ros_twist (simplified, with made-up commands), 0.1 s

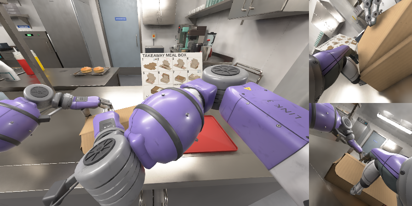R 444 71 998, 47 11 -88, 86 19 48, 96, tips 15 -11 122, 21 106 124, 4 106 125, -13 107 121. L 611 123 943, 17 -32 -93, -11 93 -34, 60, tips 15 -9 124, 21 -84 125, 4 -84 125, -13 -85 121. Base. Head -14 34. Camera 188 -22 1273, 80 -20 -56, -25 -97 0

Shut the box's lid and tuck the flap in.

right_twist: {linear: {x: 0.013, y: 0.000, z: 0.015}, angular: {x: 0.00, y: 0.00, z: 0.00}}
right_gripper: {position: 0.096}
right_thumb: {thumb_x: 0.000, thumb_y: 0.000, thumb_z: 0.000}
right_index: {index_x: 0.000, index_y: 0.000, index_z: 0.000}
right_middle: {middle_x: 0.000, middle_y: 0.000, middle_z: 0.000}
right_ring: {ring_x: 0.000, ring_y: 0.000, ring_z: 0.000}
left_twist: {linear: {x: 0.000, y: 0.000, z: 0.000}, angular: {x: 0.00, y: 0.00, z: 0.00}}
left_gripper: {position: 0.060}
left_thumb: {thumb_x: 0.000, thumb_y: 0.000, thumb_z: 0.000}
left_index: {index_x: 0.000, index_y: 0.000, index_z: 0.000}
left_middle: {middle_x: 0.000, middle_y: 0.000, middle_z: 0.000}
left_ring: {ring_x: 0.000, ring_y: 0.000, ring_z: 0.000}
cmd_vel: {linear: {x: 0.000, y: 0.000}, angular: {z: 0.00}}
head: {pan: 0.00, tilt: 0.00}
